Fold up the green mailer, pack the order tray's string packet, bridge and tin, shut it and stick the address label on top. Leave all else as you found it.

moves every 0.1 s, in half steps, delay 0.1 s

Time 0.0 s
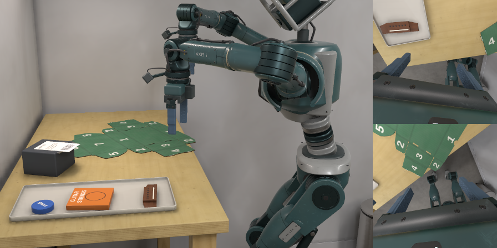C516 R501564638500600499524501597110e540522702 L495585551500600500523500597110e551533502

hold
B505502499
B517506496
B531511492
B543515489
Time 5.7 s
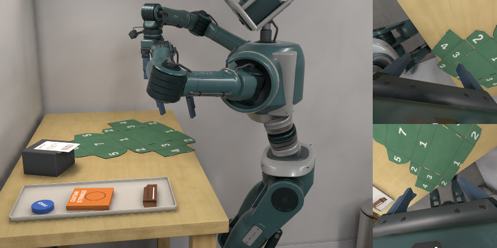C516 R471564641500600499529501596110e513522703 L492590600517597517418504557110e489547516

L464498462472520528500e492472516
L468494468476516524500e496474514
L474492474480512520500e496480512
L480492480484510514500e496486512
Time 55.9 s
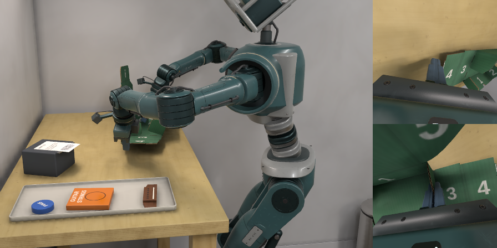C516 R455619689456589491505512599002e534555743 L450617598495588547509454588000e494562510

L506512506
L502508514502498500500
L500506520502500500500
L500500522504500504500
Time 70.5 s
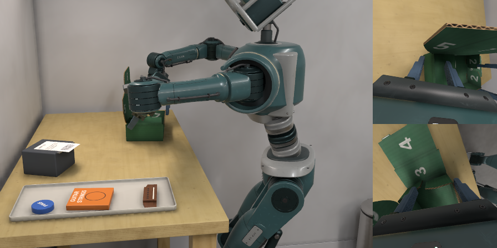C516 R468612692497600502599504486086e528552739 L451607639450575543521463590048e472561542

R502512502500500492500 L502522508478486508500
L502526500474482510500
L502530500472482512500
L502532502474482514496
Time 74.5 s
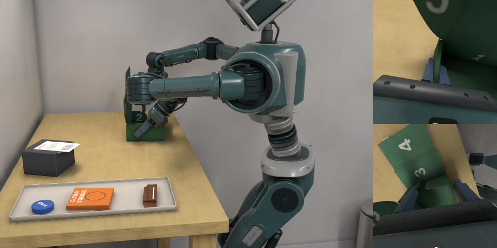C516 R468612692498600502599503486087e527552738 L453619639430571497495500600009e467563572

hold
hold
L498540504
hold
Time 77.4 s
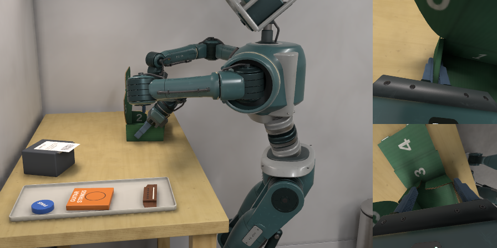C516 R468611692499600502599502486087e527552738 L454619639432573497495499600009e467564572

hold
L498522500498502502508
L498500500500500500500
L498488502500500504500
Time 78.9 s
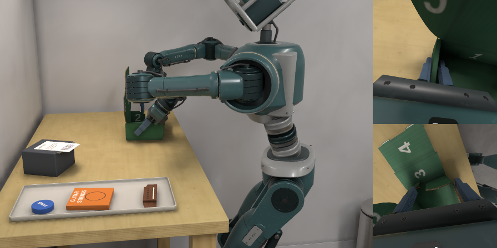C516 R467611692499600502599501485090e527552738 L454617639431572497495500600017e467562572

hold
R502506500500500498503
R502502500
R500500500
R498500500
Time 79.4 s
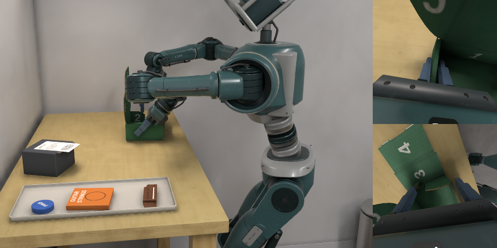C516 R467611692499600502599501485093e527551738 L454617639431572497495500600017e467562572

hold
R500502500
hold
hold
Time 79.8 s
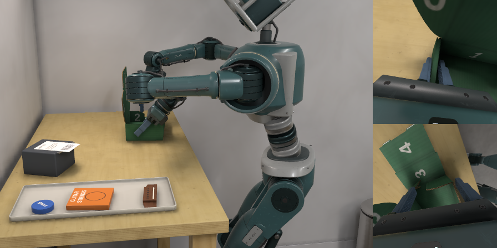C516 R467611692500600502599501485093e526551737 L454617639431572497495500600017e467562572

R504510500e500498500
R506514500500500498496e500498500
R502512500
R498510500500500498493
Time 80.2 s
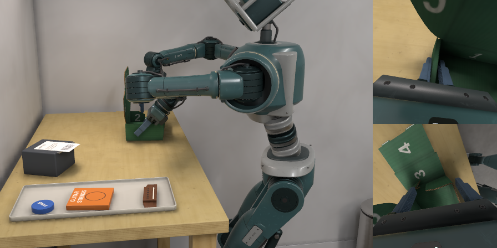C516 R467611692500600502599501485093e526551737 L454617639431572497495500600017e467562572

R496510500
R494508500 L498502500500500500491
L496500500500498500500
L494498500500498500500
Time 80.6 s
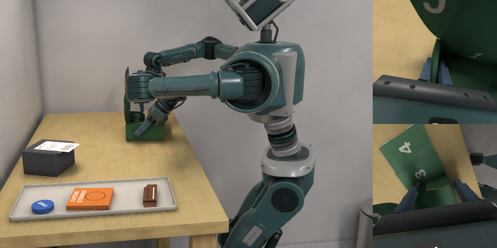C516 R466611692499600502599501485086e526551737 L454617639431572496495500600012e467562572

hold
hold
L500500502500500500497
hold
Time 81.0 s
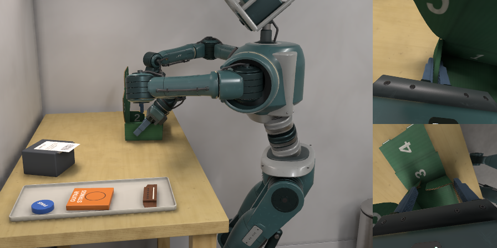C516 R466611692499600502599501485086e526551737 L453617638431572495494501600009e467562572

L500500502502500500500
hold
R502508500498500498504 L498500502502500500505
R502506500
R502502500
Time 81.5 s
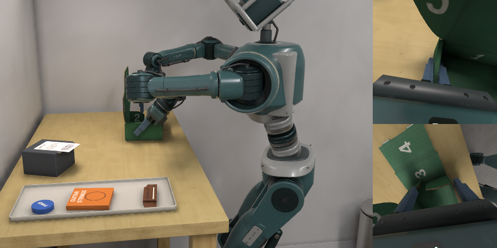C516 R466612692499600502599501485090e526551737 L453617638431572495493501600011e467562573

R498498500
R496496500
R498496500500500498500
hold
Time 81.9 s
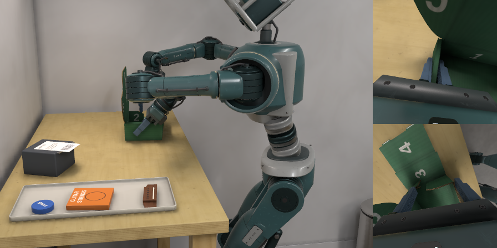C516 R466611692500600502599501485090e526551737 L453617639431572495493500600014e467562572

hold
R500502500
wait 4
L502498500
hold
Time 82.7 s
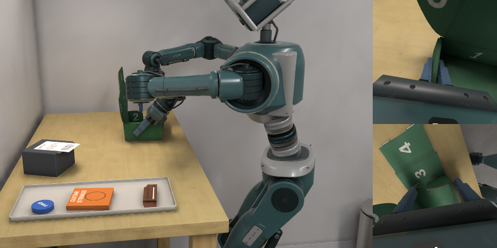C516 R465611692500600502599500485090e526550737 L453617639431572495493500600014e467562572

hold
L500500500
hold
L500500500500500500497
L498500500
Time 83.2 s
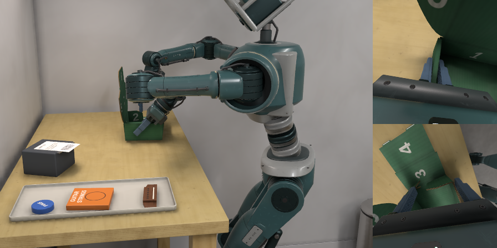C516 R465611692500600502599500485090e526550737 L453617638431572495493500600013e467561572

L496500500500498502497
hold
hold
hold
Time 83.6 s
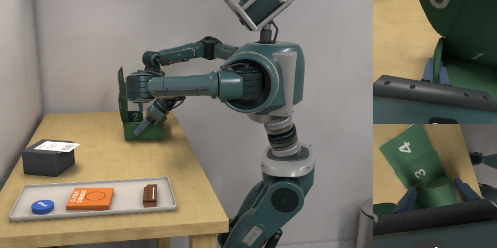C516 R465611692500600502599500485090e526550737 L453617638431572494492501600009e467562573

L500500502502500500497
R496500500 L500508502
R494500500 L500516502
R494498498 L500520500
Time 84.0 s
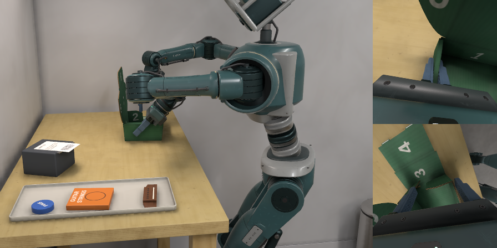C516 R465610692500600502599500485090e525550736 L452618639430572495492500600009e467562573

R494498498 L500526500
R492500500 L500534500
L500542500
L500546498
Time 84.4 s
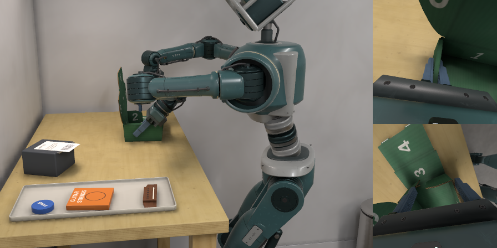C516 R465610692500600502599500486090e525550736 L452618639430571495492499600009e467563573

L502548498498502496506
hold
hold
hold
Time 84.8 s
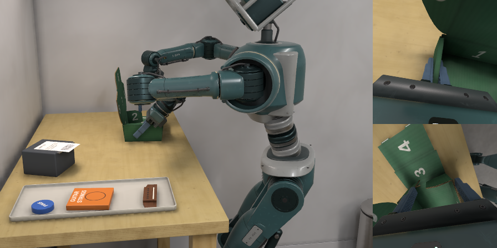C516 R465610692500600502599500486091e525550736 L453619639431572495492499600009e467563573

hold
hold
hold
L498538498498502504500
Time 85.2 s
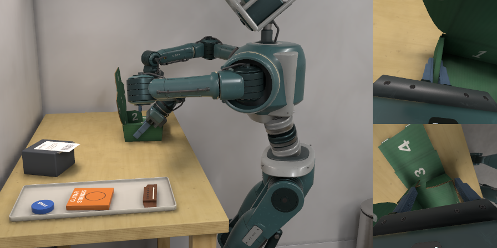C516 R465610692500600502599500486090e525551736 L453619639432573495492499600009e467563572

hold
hold
hold
hold
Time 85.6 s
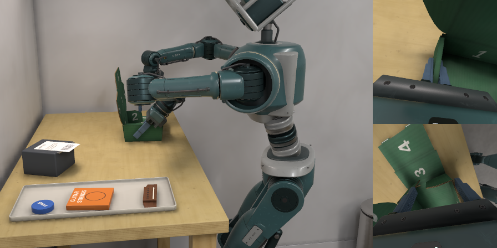C516 R465610692500600502599500486090e525551736 L453619639432573495492499600009e467563572

hold
hold
hold
hold
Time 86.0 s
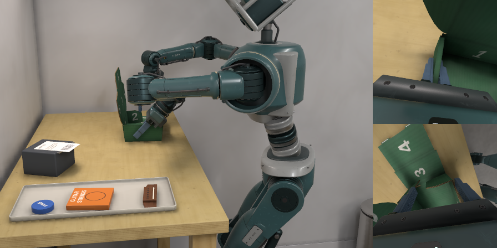C516 R465610692500600502599500486090e525551736 L453620639432573495492499600009e467563572

hold
hold
hold
hold
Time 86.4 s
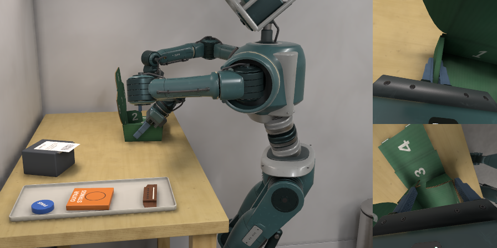C516 R465610692500600502599500485090e525550736 L453620639432573495491499600009e467563572

hold
hold
hold
R496506500
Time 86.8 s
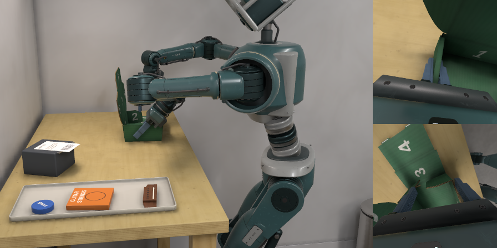C516 R464610692500600502599500485090e525550736 L453620639432573495491499600009e467563572

R498512500500500500497
R498514502
hold
R498512502500500496497 L498540500498502506506
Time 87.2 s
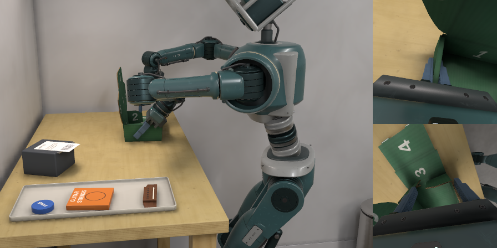C516 R464611692499600502599501485087e525551736 L453620639432574495491499600010e467564572

R498512504 L498544498
R496510502500500498497
R496510502
hold
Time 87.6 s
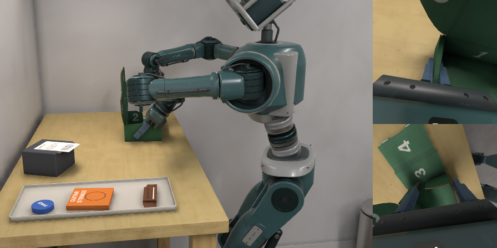C516 R464611692499600502599501485081e525551736 L453620639433574495491499600010e467564572

hold
R500486502 L498522498496502508505
R504462500500500500500 L498504498
R504444500500500500497 L498500498
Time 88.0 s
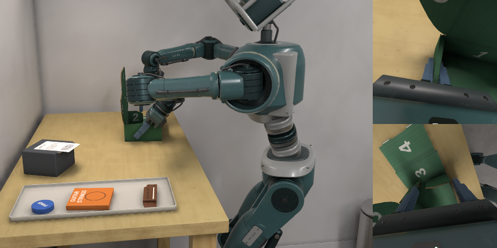C516 R464609692500600502599501485081e525551736 L453620639433574495492499600010e467563572

R496442504500500500460 L498500498
R466464524500498500460
R444492542500496500460 L496506496
R466504534496484506460 L492506484498508502500
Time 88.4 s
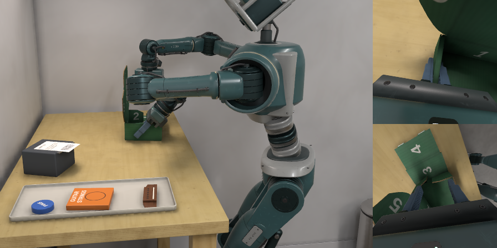C516 R460599696499600502599501486056e525546735 L453619639431572495492500600009e467563573

R502504516492470512460 L488506468500516502500
R532502502492468514460 L488506454502522502500
R546502494492470516466 L488506450506526502500
R548502496492468516500 L488506454508524502500
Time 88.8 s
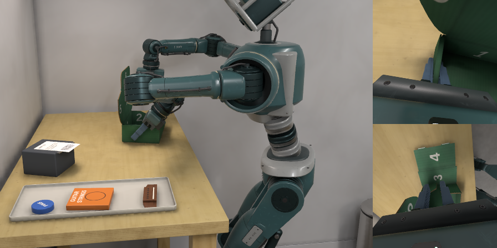C516 R462599699490599496599510506020e530548740 L451619632431573505505498600009e467561563

R544500504492464514500 L490506460508520502500
R528500524494456514500 L494506476508512502500
R514502540494448514500 L496506490508504502500
R506506546492446514500e548514522 L498506496
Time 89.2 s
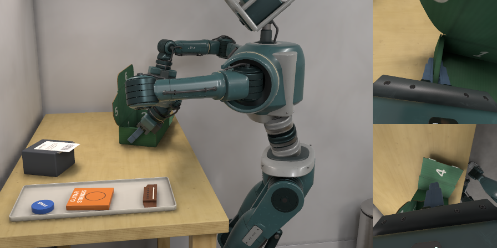C516 R470599702481597486591523535000e543551748 L450619626433572518517490598009e470559546

R502510544492446516500e544512518
R498514536494444516500 L498506496500500502500
R494520530496444516500
R492524526494444516500
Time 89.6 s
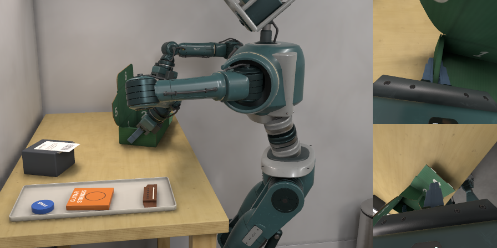C516 R470601711478594472566535567000e552555753 L450619626433572519517489598009e471560545

R490526524494444516500
R490528524494444516500
R490532520496446514500
R488548510496460510500
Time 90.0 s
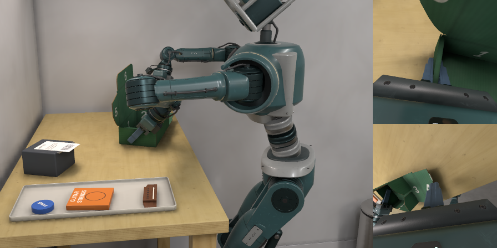C516 R468607717481589459528545585000e553560753 L450619626434572519517489598009e471560545

R486560500498476508500
R492544498500490504500
hold
hold
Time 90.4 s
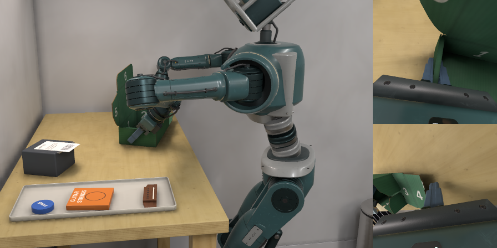C516 R466617717484588455512547587000e549565751 L450619626434572519517489598009e471560545

hold
R496508498498498500500
R492514494
R492512488498498500500
R496508484
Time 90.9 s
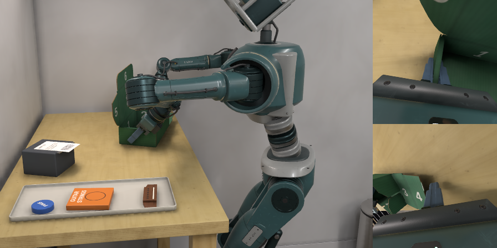C516 R465618717484587454512548587000e548565751 L450619626434572519517489598009e471560545

R496504480498500502500
R496498480496500506500
R494484480494500510500 L498506498498500504500
R494470480490498514500 L498506498494500504500
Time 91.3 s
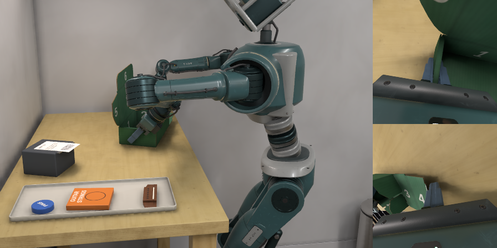C516 R464619713483586452510550586000e548566751 L450619626434572519517489598009e471560545

R494454472488498518500e518488508 L498506500490500504500
R492444462490498520515 L498506502490502506500
R492446456492496520500 L498504502492502506500
R488456458494496520525 L498506502492502504500
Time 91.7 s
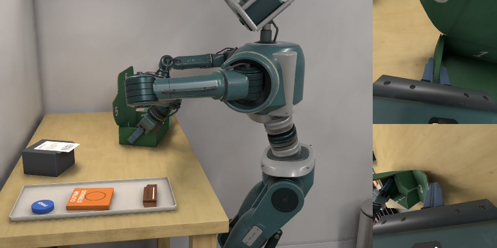C516 R463610708472580446503556583004e552564752 L450619626433573514516496599009e470559548

R486476456498498518500 L498510500
R486494452500500518520 L498514500
R484508446504500516500
R484514442508502512517
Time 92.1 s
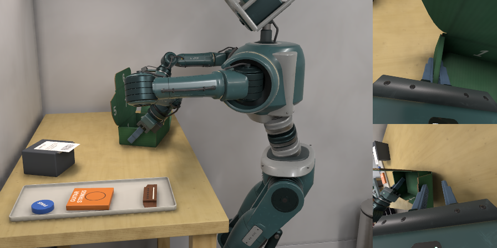C516 R460603698462574444493558581037e553564752 L450619626433573512517499599009e469558550

R484514446510502510500
R486508452508502508510
R488500454506502506500
R488494452504502504500e470488488
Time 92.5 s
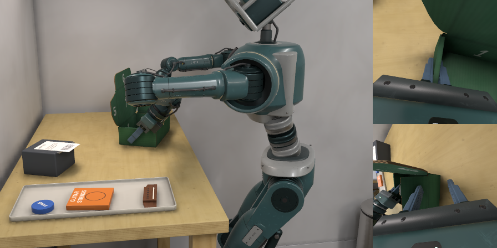C516 R457606686455574450490552585060e548565750 L450620626434574512517499599009e469558550

R488494448504502502500
R490502452506502502492
R496516478512506506500 L498512500
R502524504516508510500
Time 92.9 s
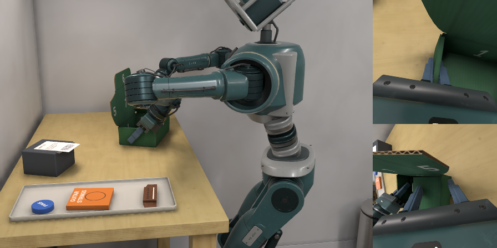C516 R455605676452575453490548587058e541563748 L450620626434574512517499599009e469558550

R504518512512506506500 L498512500500500508500
hold
R498504504 L498512498
hold
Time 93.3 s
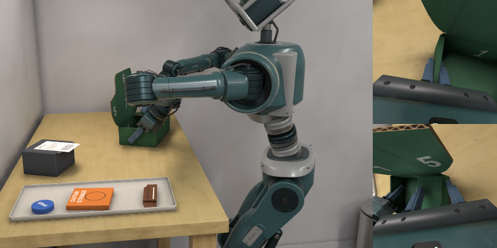C516 R456608676447576461492541591052e541563748 L450620626434574512517500599009e469559550

hold
hold
R500506502514508504496
R502512502526516508495
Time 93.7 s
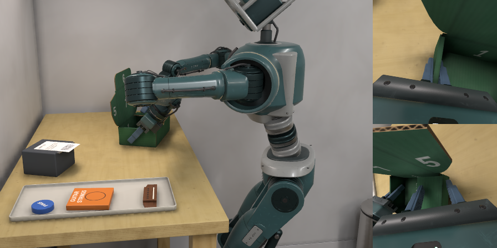C516 R456608676447576461492541591052e541563748 L450620626434574512517499599009e469559550

R502516500528518508500
R502522500528520508500
R504532498528520508500
R504538498528520506496
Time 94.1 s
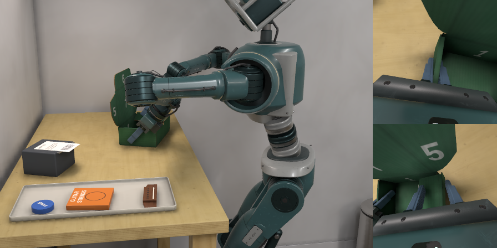C516 R456610677438577484502522598047e536563745 L450620626434574512517499599009e469558550

R504538500526520506500
R504532500524516508496
R502518502516510508500
R502504508508506504487
